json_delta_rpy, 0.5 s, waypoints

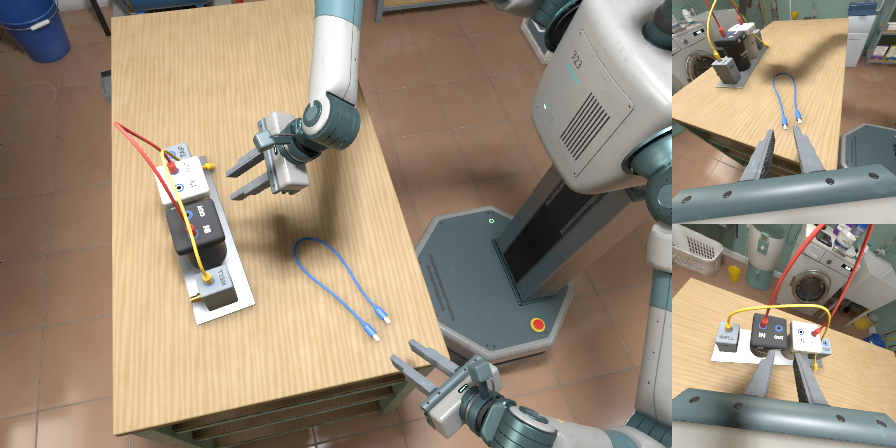R 769 -23 1041, 63 -20 -75, 1 -96 27, 34. L 525 326 917, 32 -69 -64, -91 -42 0, 34. Base. Camera 733 497 1802, -14 -46 -88, -97 23 4

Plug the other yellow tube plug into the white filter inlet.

{"right": {"position": {"x": 7.7, "y": -146.0, "z": -91.8}, "rotation": {"roll": -11.1, "pitch": 8.5, "yaw": 4.8}}, "left": {"position": {"x": 0.2, "y": -0.6, "z": -1.6}, "rotation": {"roll": 0.2, "pitch": 0.1, "yaw": 0.0}}, "base": {"forward": 0.0, "left": 0.1, "turn_left": 0.0}}
